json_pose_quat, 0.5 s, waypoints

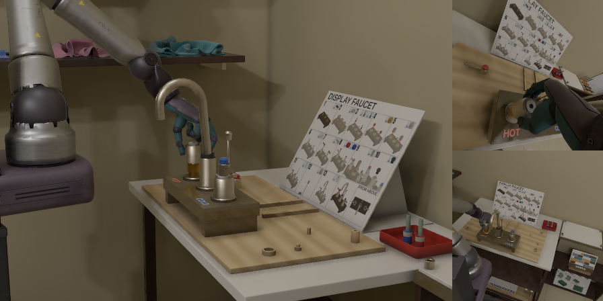R 443 19 149, 0 0 -100, 80 -60 0, 38, tips 15 19 124, 24 72 125, 6 72 125, -10 42 56, -22 42 51. Base. Camera -380 -1370 479, 54 82 -20, 84 -55 0
{"arm": {"position": [0.443, 0.019, 0.149], "rotation": [0.001, -0.893, -0.449, 0.000], "gripper": 0.038, "thumb": [0.015, 0.019, 0.124], "index": [0.024, 0.072, 0.125], "middle": [0.006, 0.072, 0.125], "ring": [-0.010, 0.042, 0.056], "little": [-0.022, 0.042, 0.051]}, "base": [0.000, 0.000, 0.000]}

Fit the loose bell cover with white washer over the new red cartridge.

{"arm": {"position": [0.443, 0.019, 0.136], "rotation": [0.001, -0.894, -0.449, 0.000], "gripper": 0.024, "thumb": [0.016, 0.036, 0.121], "index": [0.023, 0.064, 0.123], "middle": [0.006, 0.064, 0.123], "ring": [-0.011, 0.042, 0.057]}}
